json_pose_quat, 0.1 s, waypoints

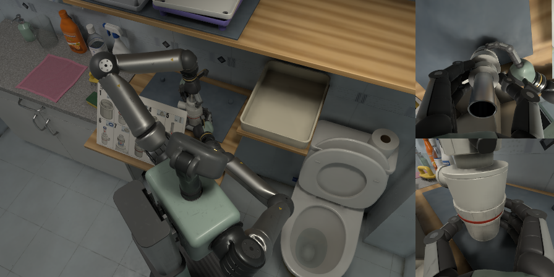R 332 445 47, 25 94 -22, 97 -26 2, 61, tips 0 -44 145, 23 37 147, 0 34 146, -23 34 146. L 327 451 156, 1 1 -100, 7 -100 -1, 47, tips 0 31 144, 23 -26 146, 0 -34 147, -23 -26 146. Base. Camera -128 -430 1339, 28 48 -83, 83 -56 -4
{"right": {"position": [0.332, 0.445, 0.047], "rotation": [0.376, -0.615, -0.480, -0.500], "gripper": 0.061, "thumb": [0.000, -0.044, 0.145], "index": [0.023, 0.037, 0.147], "middle": [0.000, 0.034, 0.146], "ring": [-0.023, 0.034, 0.146]}, "left": {"position": [0.327, 0.451, 0.156], "rotation": [0.005, -0.999, -0.033, -0.005], "gripper": 0.047, "thumb": [0.000, 0.031, 0.144], "index": [0.023, -0.026, 0.146], "middle": [0.000, -0.034, 0.147], "ring": [-0.023, -0.026, 0.146]}, "base": [0.000, 0.000, 0.000]}

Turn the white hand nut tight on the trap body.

{"right": {"position": [0.331, 0.445, 0.046], "rotation": [0.377, -0.614, -0.480, -0.501], "gripper": 0.046, "thumb": [0.000, -0.015, 0.139], "index": [0.023, 0.019, 0.143], "middle": [0.000, 0.020, 0.144], "ring": [-0.023, 0.020, 0.143]}, "left": {"position": [0.328, 0.451, 0.156], "rotation": [0.002, -0.987, 0.159, -0.005], "gripper": 0.033, "thumb": [0.000, 0.022, 0.142], "index": [0.023, -0.023, 0.145], "middle": [0.000, -0.023, 0.145], "ring": [-0.023, -0.024, 0.145]}, "base": [0.000, 0.001, 0.000]}
